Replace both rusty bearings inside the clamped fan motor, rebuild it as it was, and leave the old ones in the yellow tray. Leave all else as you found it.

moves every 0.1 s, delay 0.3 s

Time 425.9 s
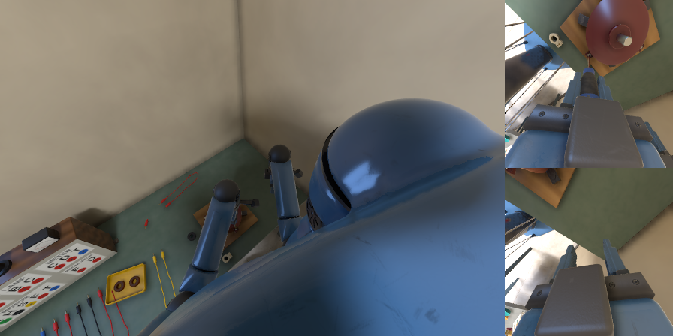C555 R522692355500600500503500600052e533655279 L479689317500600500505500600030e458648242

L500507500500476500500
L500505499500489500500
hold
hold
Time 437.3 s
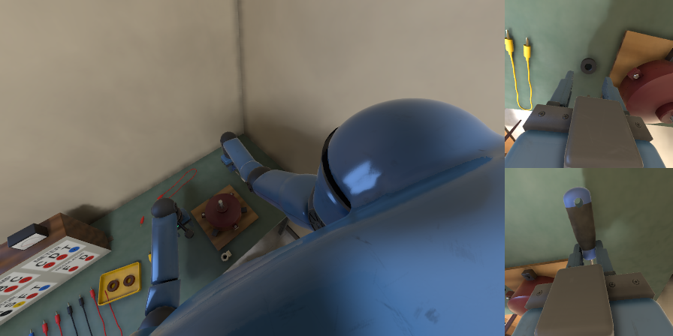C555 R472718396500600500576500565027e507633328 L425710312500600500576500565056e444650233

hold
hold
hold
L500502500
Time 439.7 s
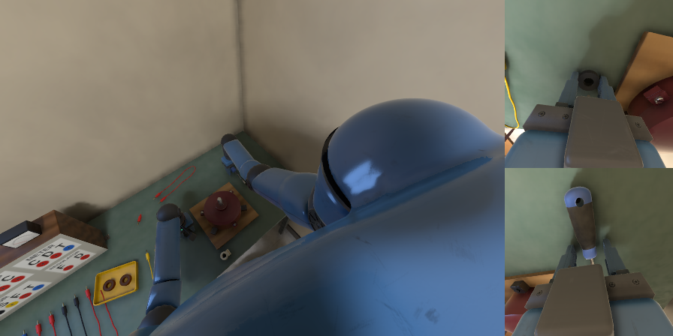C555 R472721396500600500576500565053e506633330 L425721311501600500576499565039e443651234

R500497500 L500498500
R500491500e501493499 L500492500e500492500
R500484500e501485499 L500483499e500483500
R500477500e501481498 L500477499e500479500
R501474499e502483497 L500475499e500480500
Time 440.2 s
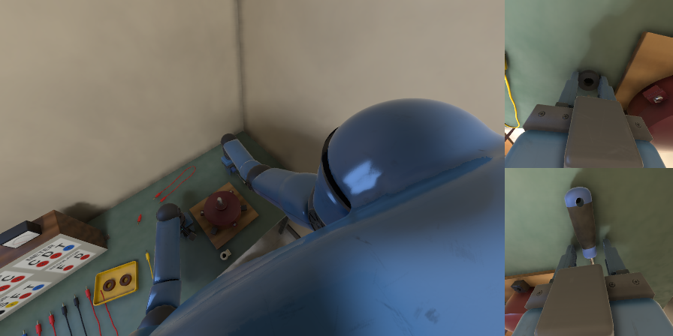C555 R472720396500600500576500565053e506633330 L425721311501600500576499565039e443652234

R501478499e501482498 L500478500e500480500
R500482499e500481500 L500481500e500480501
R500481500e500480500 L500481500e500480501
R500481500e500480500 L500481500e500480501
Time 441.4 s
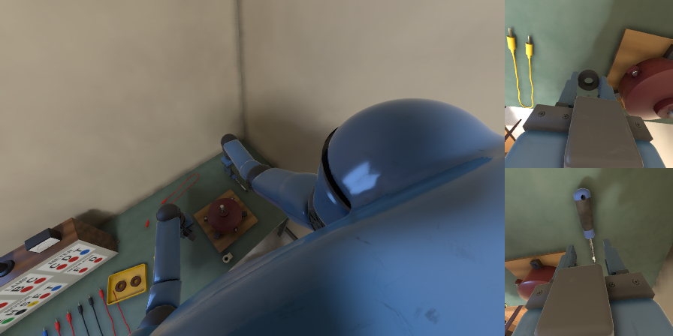C555 R472721396500600500576500565053e506633330 L425721311501600500576499565039e443651234

R500473499 L519485511
R501468499 L529476517
R501471500 L536471521499500501500
R501482500 L539469523
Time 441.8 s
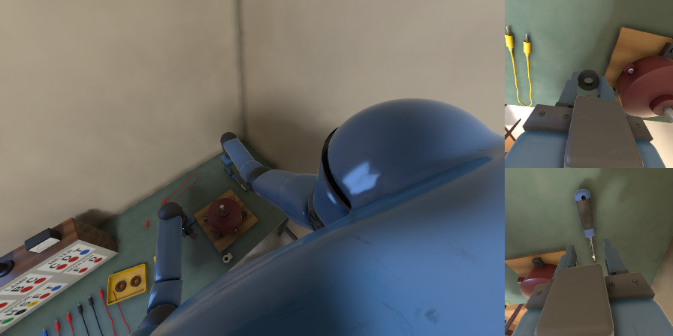C555 R472716396500600500576500565053e507634329 L428719313501600500576499565039e444651235

R500494500 L539470523
L538470523
L538471522
L536479521
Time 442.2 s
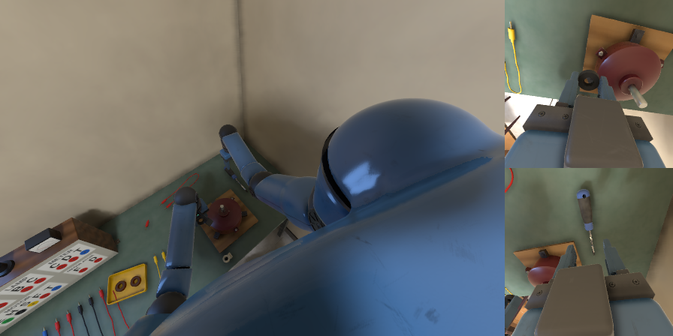C555 R472706396500600500576500565053e508637326 L443706322499600499576501565039e447649242

L533489519
L523501513
L511511506
L503510502
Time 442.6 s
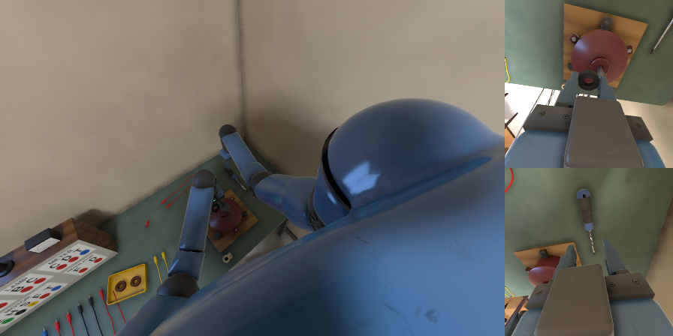C555 R472707396500600500576500565053e508637326 L460696332499600499576501565039e453644252

hold
hold
hold
L500502500
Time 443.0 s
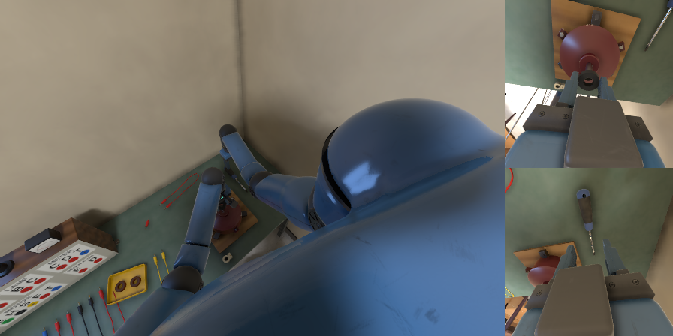C555 R472707396500600500576500565053e508637326 L464699335500600499576501565039e455642256

L500506500
L500508500
L500511499
L500517499
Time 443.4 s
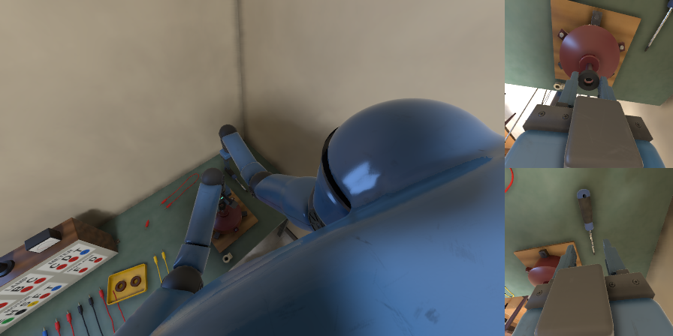C555 R472707396500600500576500565053e508637326 L464700335500600499576501565039e455642256

L500523500
L500523500
L500519500
L500513500
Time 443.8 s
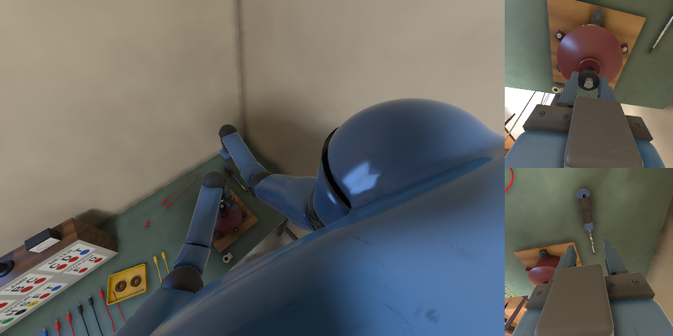C555 R472707396500600500576500565053e508637326 L464706335500600499576501565039e455642256

L500508500
hold
hold
hold
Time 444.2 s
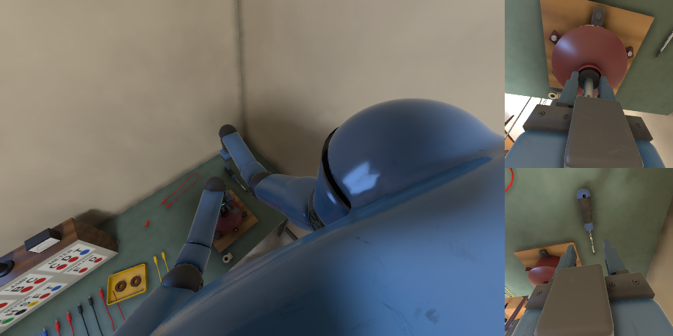C555 R472707396500600500576500565053e508637326 L464714335500600499576501565039e455641257

L500502500500500500517
hold
hold
L500501500
hold
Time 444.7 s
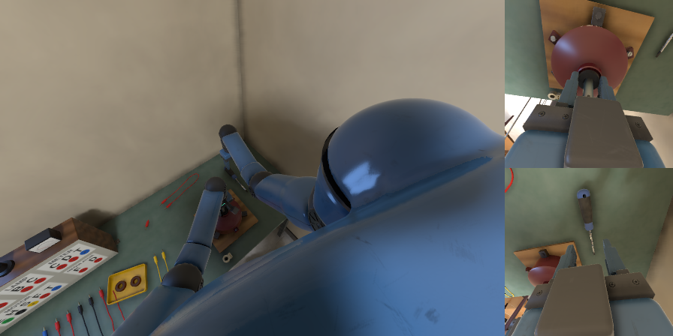C555 R472707396500600500576500565053e508637326 L464714335500600500576501565039e455641257

hold
L500497499
L500484499
L500471500
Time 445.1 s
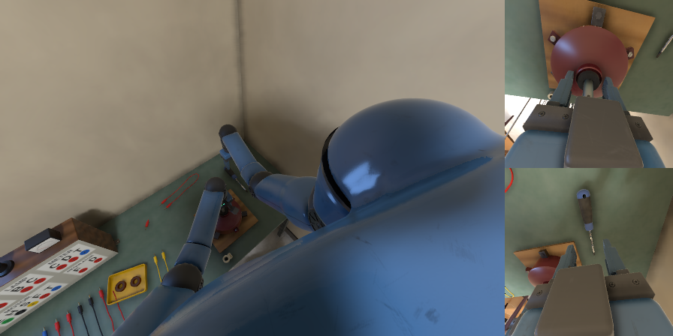C555 R472707396500600500576500565053e508637326 L464715335500600499576501565056e455641257

L501463499
L501463495
L502479482
L504500467500500500504
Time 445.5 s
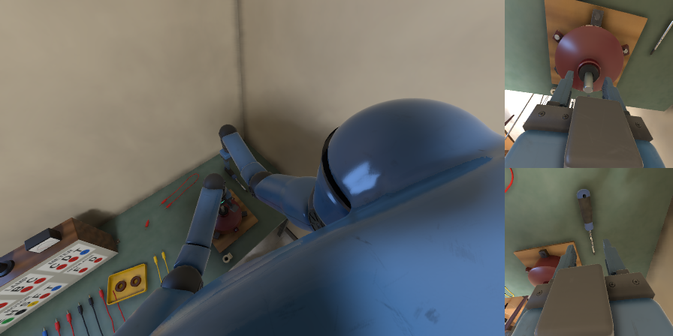C555 R472707396500600500576500565053e508637326 L464706335500600500576500565056e455642256

L506517456
L506525451
L505530450
L506532451
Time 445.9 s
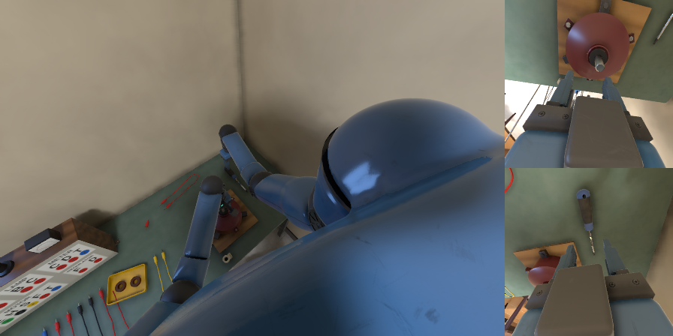C555 R472707396500600500576500565053e508637326 L465700325500600500576500565056e455646248

L506533452
L506532454
L504526461
L503519470
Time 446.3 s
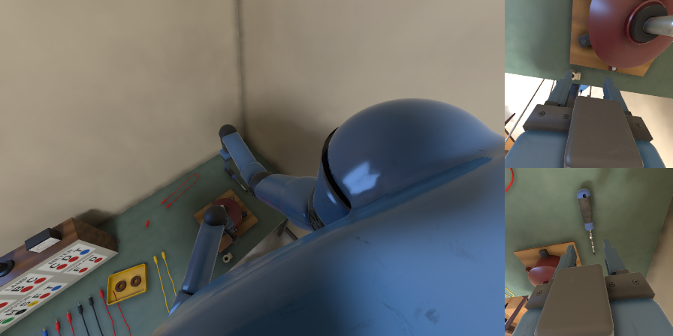C555 R472707396500600500576500565053e508637326 L468713304500600500576500565060e453653228

L502511483
hold
hold
hold
